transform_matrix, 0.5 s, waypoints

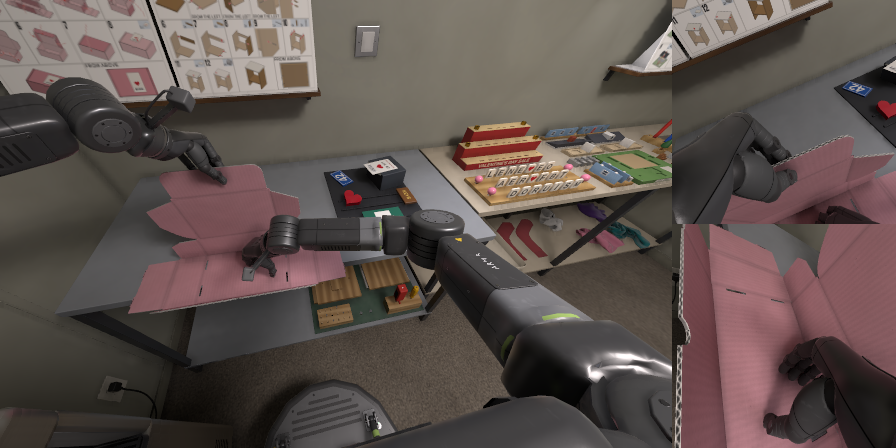R 474 114 817, 0 0 -100, 64 76 0, 51, tips 15 14 124, 21 81 125, 4 80 125, -12 79 122, -28 82 110. L 562 146 1080, 0 -35 -94, -100 2 -1, 0, tips 15 -38 124, 21 -49 125, 5 -50 123, -12 -49 122, -28 -49 109. Base. Head -12 44. Camera 92 -16 1380, 67 -15 -73, -21 -98 1
right matrix: -0.765 0.644 0.003 0.474 0.644 0.765 0.001 0.114 -0.002 0.002 -1.000 0.817; gripper: 0.051; thumb: 0.015 0.014 0.124; index: 0.021 0.081 0.125; middle: 0.004 0.080 0.125; ring: -0.012 0.079 0.122; little: -0.028 0.082 0.110
left matrix: -0.020 -1.000 0.004 0.562 -0.938 0.017 -0.346 0.146 0.346 -0.011 -0.938 1.080; gripper: 0.000; thumb: 0.015 -0.038 0.124; index: 0.021 -0.049 0.125; middle: 0.005 -0.050 0.123; ring: -0.012 -0.049 0.122; little: -0.028 -0.049 0.109
base: 0.000 0.000 0.000
head: -0.209 0.777

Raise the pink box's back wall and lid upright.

right matrix: -0.765 0.644 0.013 0.469 0.644 0.765 0.011 0.095 -0.003 0.016 -1.000 0.837; gripper: 0.049; thumb: 0.015 0.015 0.125; index: 0.021 0.080 0.125; middle: 0.004 0.079 0.126; ring: -0.012 0.080 0.121
left matrix: -0.010 -1.000 -0.001 0.563 -0.938 0.010 -0.346 0.146 0.346 -0.003 -0.938 1.075; thumb: 0.020 -0.075 0.103; index: 0.019 -0.027 0.114; middle: 0.005 -0.045 0.120; ring: -0.011 -0.042 0.119; little: -0.026 -0.048 0.109
base: 0.000 0.000 -0.001
